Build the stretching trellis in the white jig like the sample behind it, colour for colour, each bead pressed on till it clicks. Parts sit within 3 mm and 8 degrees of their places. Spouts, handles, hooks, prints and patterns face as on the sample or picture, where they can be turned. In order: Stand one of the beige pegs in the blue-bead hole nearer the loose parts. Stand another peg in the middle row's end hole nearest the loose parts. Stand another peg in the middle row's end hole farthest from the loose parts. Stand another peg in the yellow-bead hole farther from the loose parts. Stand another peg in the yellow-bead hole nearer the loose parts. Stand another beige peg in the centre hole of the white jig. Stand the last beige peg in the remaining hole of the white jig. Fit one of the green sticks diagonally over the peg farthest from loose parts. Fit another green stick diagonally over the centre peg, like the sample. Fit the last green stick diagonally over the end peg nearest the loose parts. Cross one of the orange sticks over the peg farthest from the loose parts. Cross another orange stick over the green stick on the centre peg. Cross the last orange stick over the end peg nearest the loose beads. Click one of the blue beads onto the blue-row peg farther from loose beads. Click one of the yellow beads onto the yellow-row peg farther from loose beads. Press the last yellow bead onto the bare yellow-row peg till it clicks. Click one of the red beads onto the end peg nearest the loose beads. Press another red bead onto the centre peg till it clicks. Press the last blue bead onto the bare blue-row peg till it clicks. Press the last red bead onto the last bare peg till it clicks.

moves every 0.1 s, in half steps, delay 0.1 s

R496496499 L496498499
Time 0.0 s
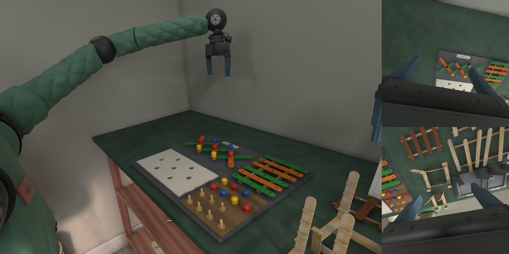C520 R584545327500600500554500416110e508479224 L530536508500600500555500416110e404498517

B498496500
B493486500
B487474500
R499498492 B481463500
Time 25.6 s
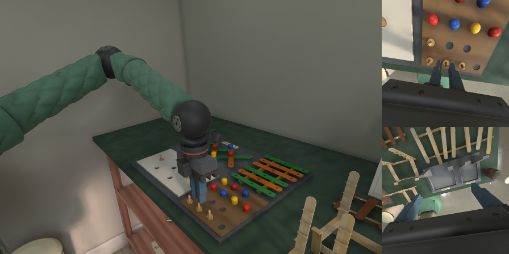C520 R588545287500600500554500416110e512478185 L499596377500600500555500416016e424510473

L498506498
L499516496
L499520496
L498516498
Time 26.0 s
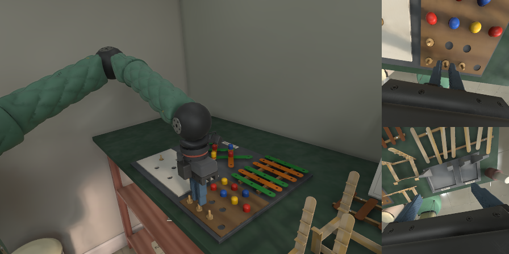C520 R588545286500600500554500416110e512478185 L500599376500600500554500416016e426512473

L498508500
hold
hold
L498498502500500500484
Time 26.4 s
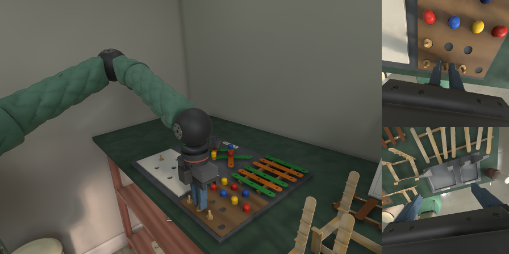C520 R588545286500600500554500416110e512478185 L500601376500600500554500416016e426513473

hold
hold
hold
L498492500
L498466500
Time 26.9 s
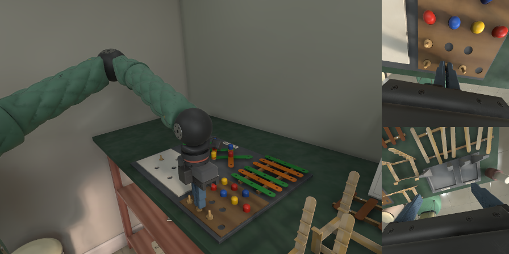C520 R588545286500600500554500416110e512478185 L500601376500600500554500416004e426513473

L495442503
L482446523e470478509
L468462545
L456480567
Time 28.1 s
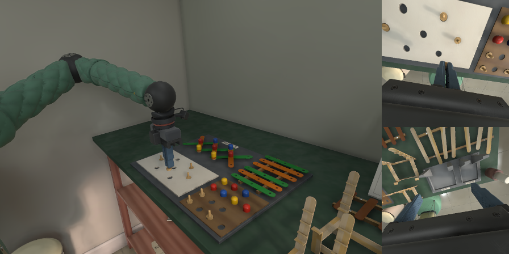C520 R588545286500600500554500416110e513479185 L475589416500600500554500416004e373516492

L445508584e409532513
L456534566e436536509
L469554549
L483540526
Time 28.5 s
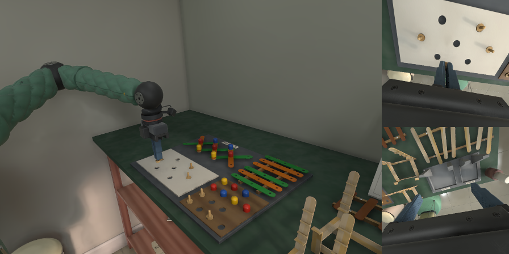C520 R588545286500600500554500416110e513479185 L465595432500600500554500416005e356523495

L493512507
hold
hold
hold
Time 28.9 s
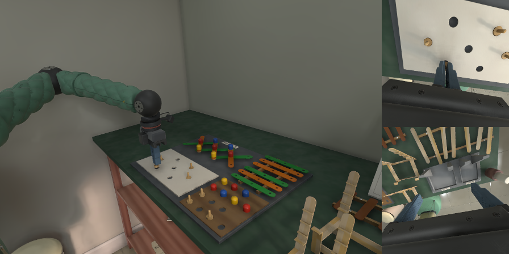C520 R588545287500600500554500416110e513478185 L464598434500600500554500416005e355524495

hold
L500502502
L500506500
L498508500
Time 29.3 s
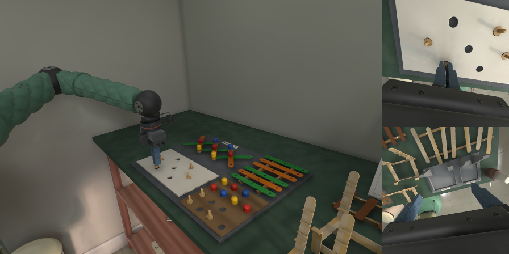C520 R588545287500600500554500416110e513478185 L464599434500600500554500416005e355525495

L498510500
hold
hold
hold
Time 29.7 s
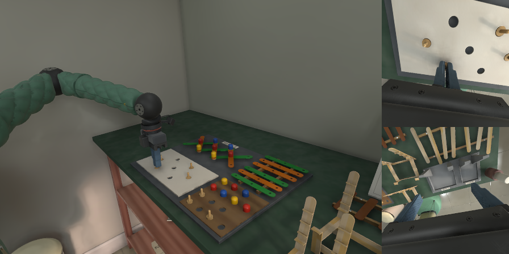C520 R588545286500600500554500416110e513478185 L464601434500600500554500416005e355525495

L498498500500500500512
hold
hold
hold
L498488502
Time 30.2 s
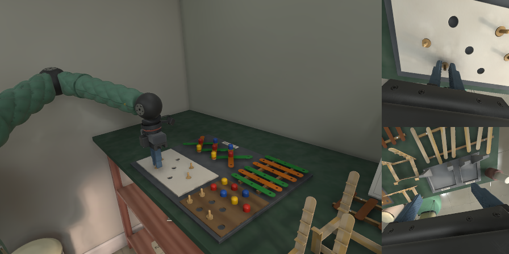C520 R588545286500600500554500416110e513478185 L464601434500600500554500416017e355525495

L498468502
L504458487
L518462465e543474495
L533474441e574468493
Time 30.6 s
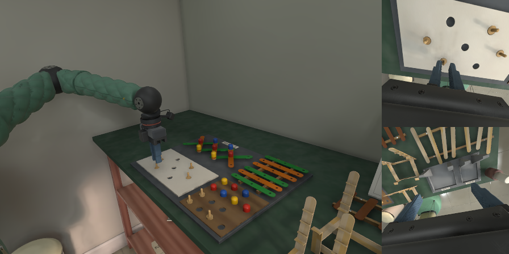C520 R588545286500600500554500416110e513479185 L466594431500600500554500416017e358522494

L546484423e599470491
L551492415e610474486
L550496411e615480481
L550496409e616482475
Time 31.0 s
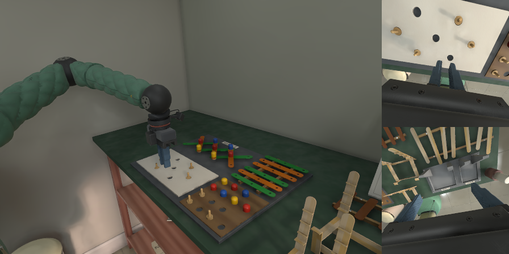C520 R588545286500600500554500416110e513479185 L477592413500600500554501416017e381515491

L549498413e613486471
L549502413e611488466
L549504413e610490462
L544508422e600498462
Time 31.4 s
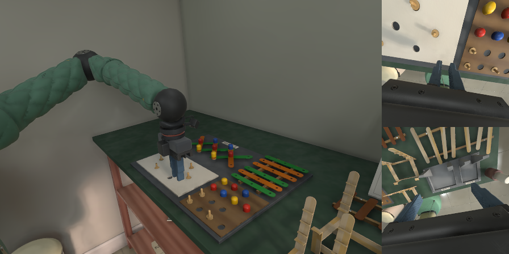C520 R588545286500600500554500416110e513479185 L488593393500600500554501416017e404511483

L533518441e578508471
L518518465e550512482
L507508485
hold
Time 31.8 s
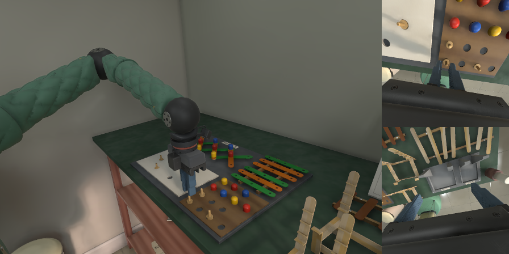C520 R588545287500600500554500416110e512478185 L493596384500600500554500416017e415511479

hold
hold
L498506500
L500516500
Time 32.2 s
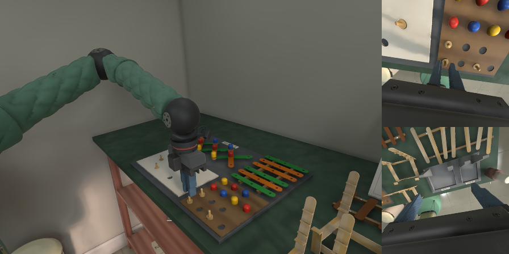C520 R588545286500600500554500416110e512478185 L493597384500600500554500416017e415512479

L500520502
L498516502
L496508501
L496502499
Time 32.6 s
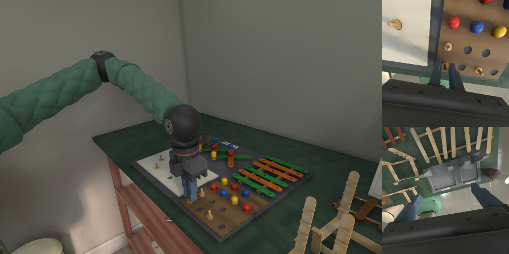C520 R588545286500600500554500416110e512478185 L494601384500600500554500416017e416514479

hold
hold
L498498502500500500483
hold
hold
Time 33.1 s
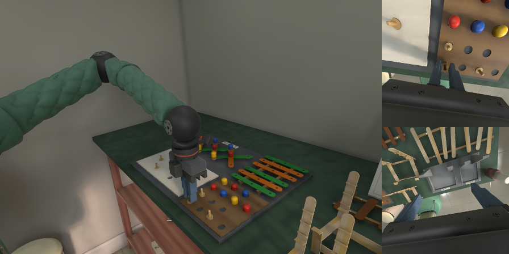C520 R588545286500600500554500416110e512478185 L493601384500600500554500416008e416514479

hold
L498492500
L498466500
L495442503e488478500
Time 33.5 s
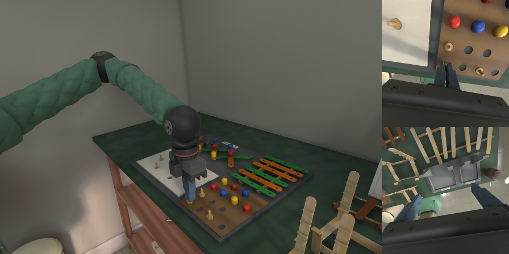C520 R588545286500600500554500416110e512478185 L493600384500600500554500416004e416513479

L486450524e468478509
L473470550
L459484574
L452492589e408520539
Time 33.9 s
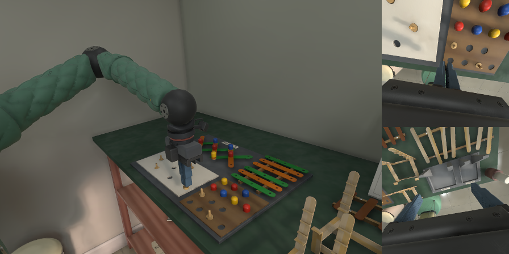C520 R588545286500600500554500416110e512478185 L490591392500600500554500416004e403511484

L449498595e402522536
L450506589500500500500e407526531
L459530570e433534523
L470550554e457538517
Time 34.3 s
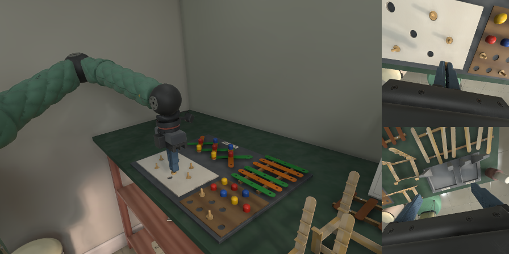C520 R588545286500600500554500416110e513478184 L480592411500600499554499416004e382516491

L485536528
hold
hold
hold
